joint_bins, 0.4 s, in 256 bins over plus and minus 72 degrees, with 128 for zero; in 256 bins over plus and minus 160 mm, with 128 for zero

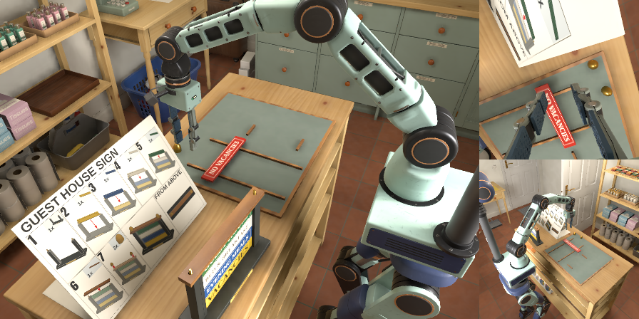R joints -9 42 -3 73 3 66 105, 620 81 160, -1 1 -100, 99 -15 -1, 44. Torso joints 393. Base. Camera 91 802 860, 34 -67 -66, -90 -44 -1

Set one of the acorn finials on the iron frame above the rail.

140 150 127 97 130 138 117 82 128 128 128 128
